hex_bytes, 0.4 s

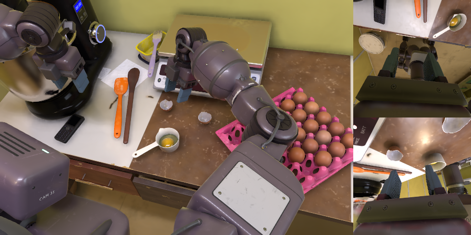R -92 711 631, -35 89 -29, 63 0 -78, 52. L -334 532 535, 0 100 0, 95 0 -31, 52. Camera 818, -10 80 60, 99 13 0

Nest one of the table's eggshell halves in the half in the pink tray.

8466448B88307808B57278007FF800800800800722
